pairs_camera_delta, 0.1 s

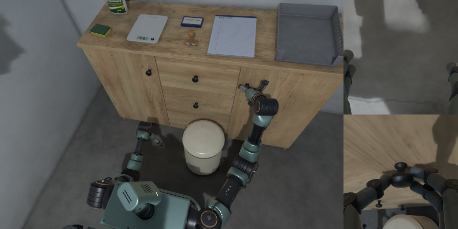R 368 -127 1097, -2 -41 91, 91 38 19, 25, tips 0 -22 145, 12 21 146, -12 20 146. L -143 205 1599, 10 54 84, 96 17 -23, 126, tips 0 75 145, 12 -74 147, -12 -74 147. Camera 1568, -10 -54 -84

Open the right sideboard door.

R: position x=-3 y=+27 z=-18 rotation rx=-0.5 ry=-2.4 rz=-3.8 grip=-15 thumb thumb_x=+0 thumb_y=+22 thumb_z=-9 index index_x=+0 index_y=-17 index_z=-6 middle middle_x=+0 middle_y=-15 middle_z=-5 | L: position x=+0 y=+0 z=+0 rotation rx=+0.1 ry=+0.0 rz=+0.0
